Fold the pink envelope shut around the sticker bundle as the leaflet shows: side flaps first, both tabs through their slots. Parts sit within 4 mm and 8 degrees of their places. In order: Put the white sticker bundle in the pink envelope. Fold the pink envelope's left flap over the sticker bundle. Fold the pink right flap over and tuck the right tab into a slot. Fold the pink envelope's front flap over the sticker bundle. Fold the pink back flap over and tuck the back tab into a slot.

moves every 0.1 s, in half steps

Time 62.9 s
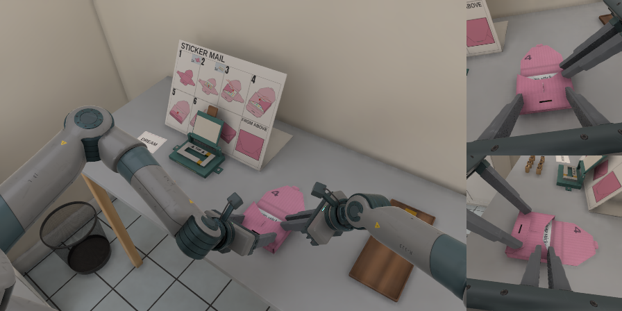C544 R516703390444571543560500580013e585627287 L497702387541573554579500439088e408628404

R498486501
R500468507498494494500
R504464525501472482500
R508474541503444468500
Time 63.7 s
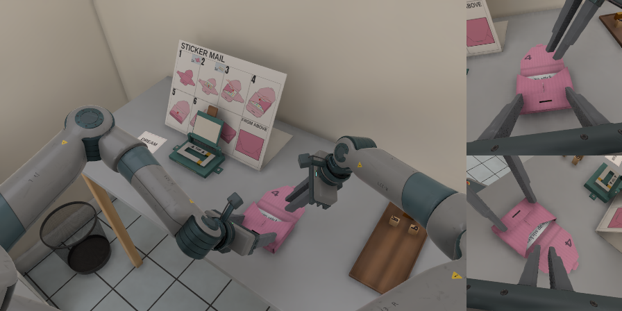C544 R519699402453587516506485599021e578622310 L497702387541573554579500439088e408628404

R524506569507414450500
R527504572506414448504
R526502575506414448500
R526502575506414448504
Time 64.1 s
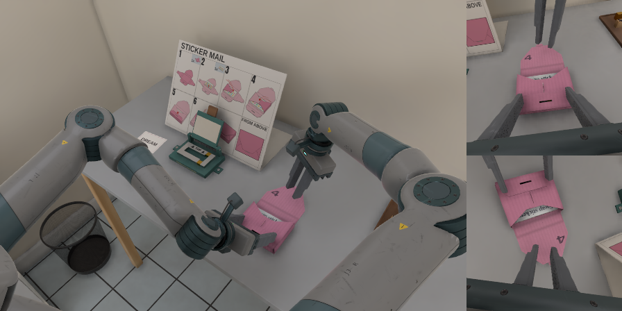C544 R523700415475597502454487588029e565618331 L497702387541573554579500439088e409628404

R527508570506416451500
R525516564506424455507e424492579
R518530547506448468500e446504555
R512538529504472482500
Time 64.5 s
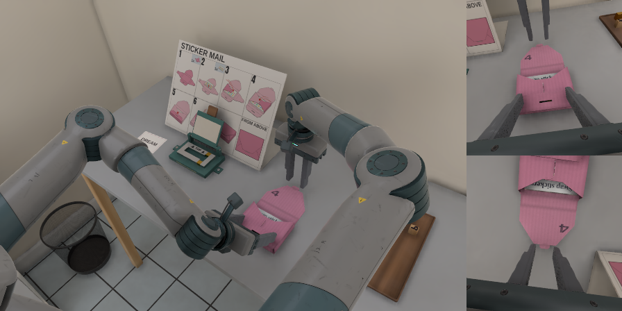C544 R527702424496600499424498565036e552616344 L497702387541573554579500439088e409628404

R504532512
hold
R498506501
hold
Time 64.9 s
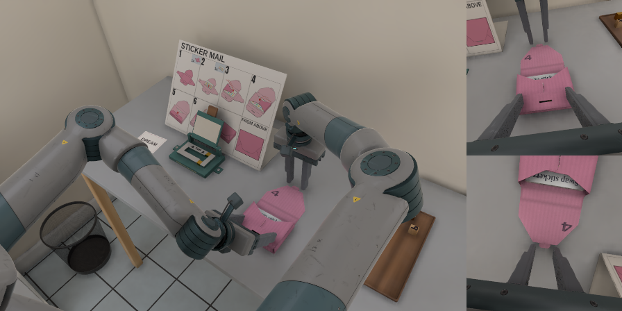C544 R527706426499600500421500561036e551618346 L497702387541573554579500439088e409628404

hold
hold
R500508500
R500518500
R500522500
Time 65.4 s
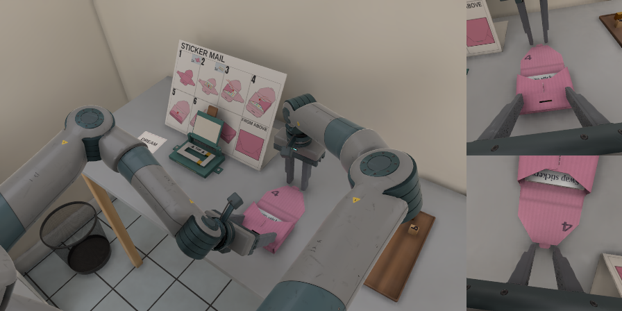C544 R528708426499600500421499561036e550619346 L497702387541573554579500439088e409628404

R498520501
R497512500
hold
hold
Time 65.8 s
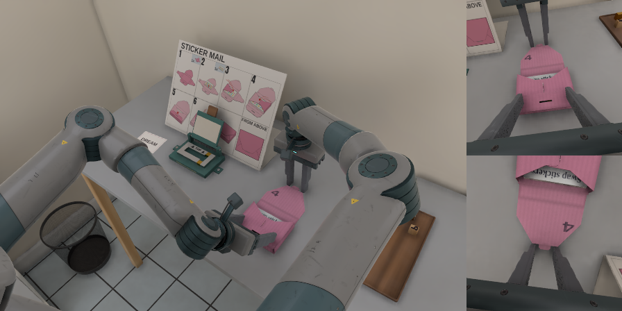C544 R528710426500600500421500561036e550620347 L497702387541573554579500439088e409628404

R499506498500500500482
hold
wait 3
R497502500500500500494
R499500498502500499500
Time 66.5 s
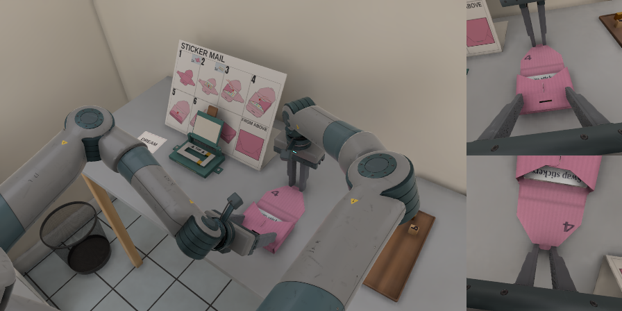C544 R528710426500600500421500561023e550620347 L497702387541573554579500439088e409628404

R499498498514500489500
R499494498528500477500
R499494498539500468500
R498492497542500466500
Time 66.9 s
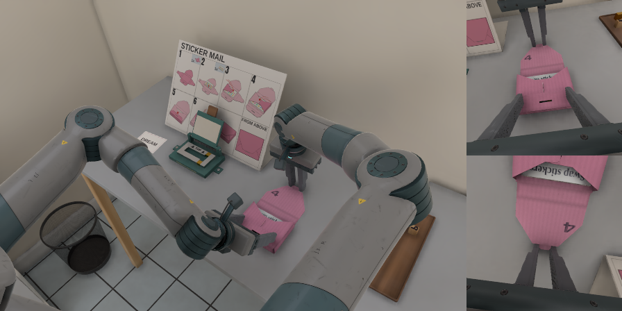C544 R528709426511598514421500562023e553616343 L497702387541573554579500439088e409628404

R498492497540500467500
R496492495540498467500
R494492495540498467500
R494492495542498466500
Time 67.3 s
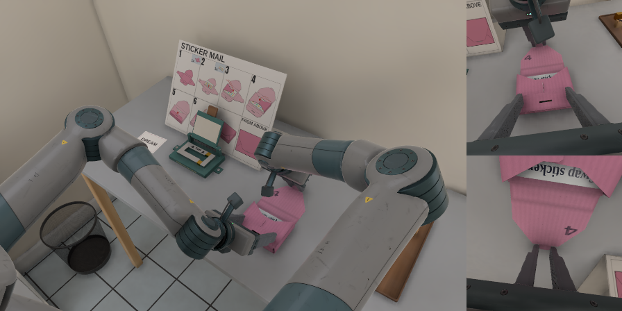C544 R528709426527590535421500562023e555612340 L497702387542573554579500439088e409628404

R494492495542500466500
R492490493539500468500e488518517
R492492496526500478500
R492494496514500489511
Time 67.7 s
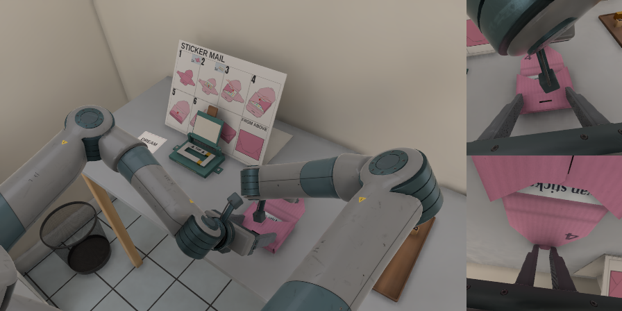C544 R527707425544570557421500561023e554614342 L497702387541573554579500439088e409628404

hold
hold
hold
R503500500496500501500
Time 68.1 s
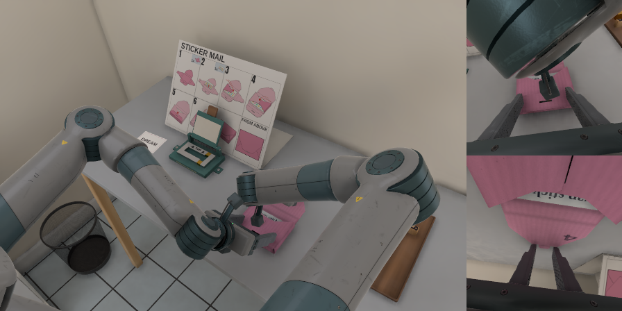C544 R527707425544568558421499561034e553615343 L497702387541573554579500439088e409628404

R505502504481500512500
R508504507468500524500
R508502511458500534500
R507500512454500539500
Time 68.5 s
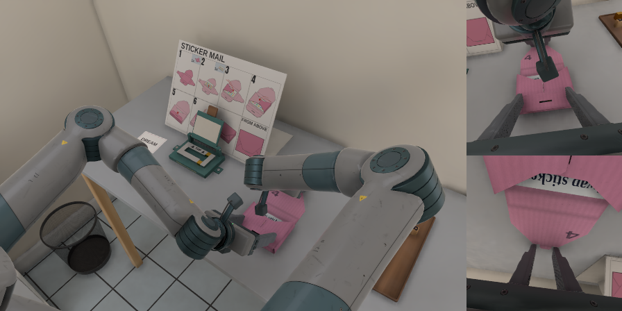C544 R528708425539577550421501561034e554612341 L497702387541573554579500439088e409628404

R505500514451500542500
R505500514451500542500
R504502512451500542500
R502504509454500539500
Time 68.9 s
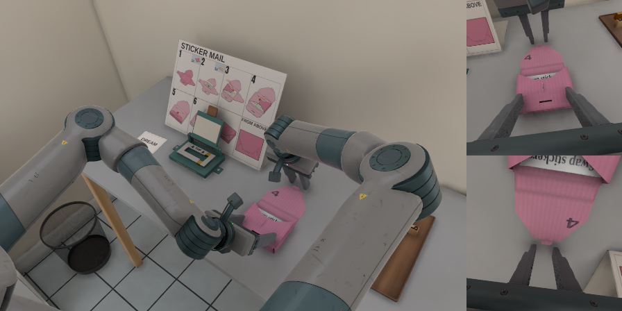C544 R530708428518596521421501562034e553612343 L497702387541573554579500439088e409628404

R498504504467498530500
R496500501482498516474
hold
R497498500498500501500
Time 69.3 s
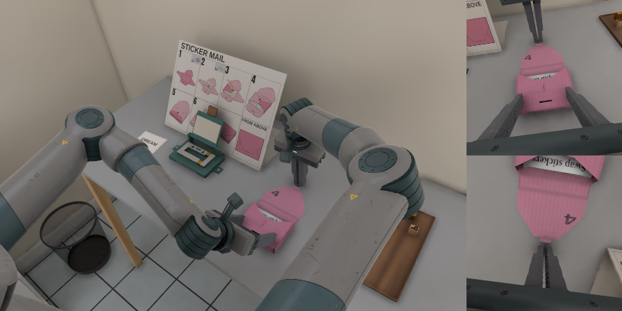C544 R530709429505600507421500561006e550616346 L497702387541573554579500439088e409628404

hold
hold
hold
R495500494
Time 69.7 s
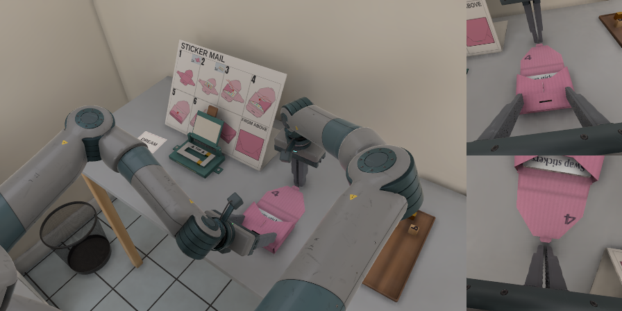C544 R530709429505600507421500561006e550617346 L497702387541573554579500439088e409628404

R492502489
R490500487
R492498489
R492494493
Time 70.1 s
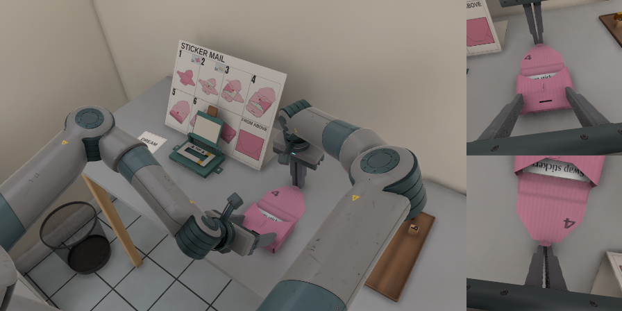C544 R529709427505600507421500561006e551616346 L497702387541573554579500439088e409628404

R494492495
R494492495
R492492493
R491494492
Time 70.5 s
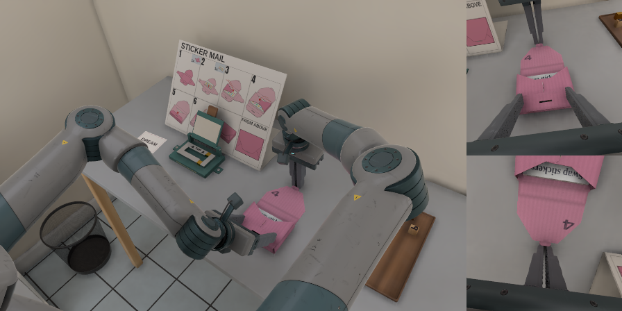C544 R528708427505600507421500561006e551615345 L497702387541573554579500439088e409628404

R489496488
R489500488
R490502487
R492504489
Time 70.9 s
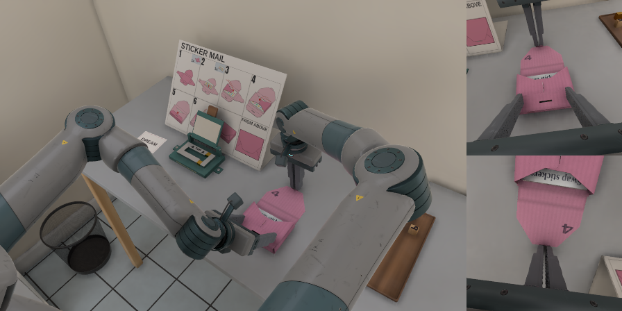C544 R527708425505600507421500561006e552615344 L497702387541573554579500439088e409628404

R492504489498500501500
R491500492492500506500
R492496493486500511500
R495494496487500510500
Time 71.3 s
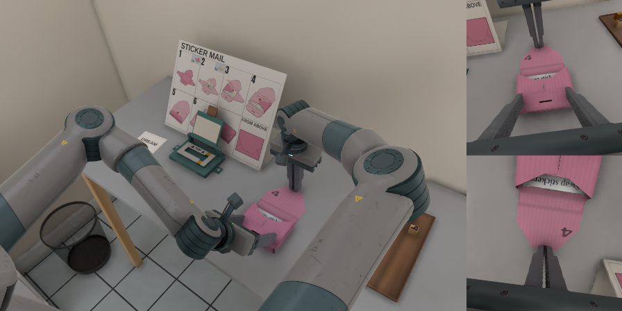C544 R526708424502600502421500561006e552616345 L497702387541573554579500439088e409628404

R496496498492500506532
hold
hold
R499498498
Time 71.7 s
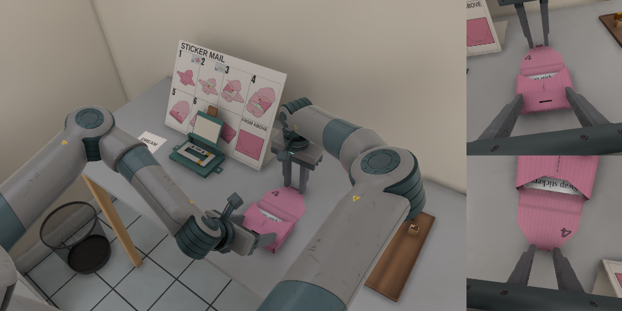C544 R526708423500600500421500561038e551617346 L497702387541573554579500439088e409628404

R499498498498500501500
R498500497493500508500
R495502496487500512500
R494502495479500516500
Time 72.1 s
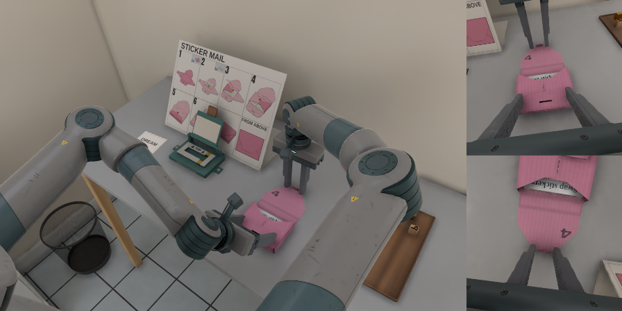C544 R525709423495600495421499561038e550618346 L497702387541573554579500439088e409628404

R494502495479500516500
R494502495484500512500
hold
hold
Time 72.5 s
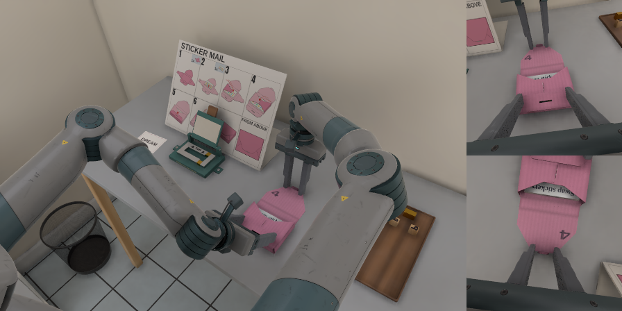C544 R525709422489598487421500561038e547622350 L497702387541573554579500439088e409628404

hold
hold
R499498498
R500498497500500500482
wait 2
